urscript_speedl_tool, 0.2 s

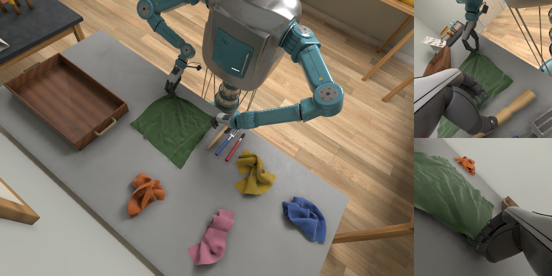R -74 968 805, -13 98 -17, -58 -21 -78, 0, tips 16 43 122, 21 56 124, 5 57 123. L 179 916 555, 0 100 0, 82 -1 -58, 38, tips 15 -21 124, 21 -73 125, 4 -74 126. Base. Camera 1792, 10 87 48, 99 -12 0

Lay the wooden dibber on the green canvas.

speedl(in_tool([0.000, 0.000, 0.000, 0.00, 0.00, 0.00]), a=5) # right
rq_move(254) # right
set_thumb([0.000, 0.000, 0.000]) # right
set_index([0.000, 0.000, 0.000]) # right
set_middle([0.000, 0.000, 0.000]) # right
speedl(in_tool([-0.003, 0.000, 0.003, 0.00, 0.00, 0.04]), a=5) # left
rq_move(155) # left
set_thumb([0.000, 0.000, 0.000]) # left
set_index([0.000, 0.000, 0.000]) # left
set_middle([0.000, 0.000, 0.000]) # left
set_base([0.000, 0.000, 0.00])
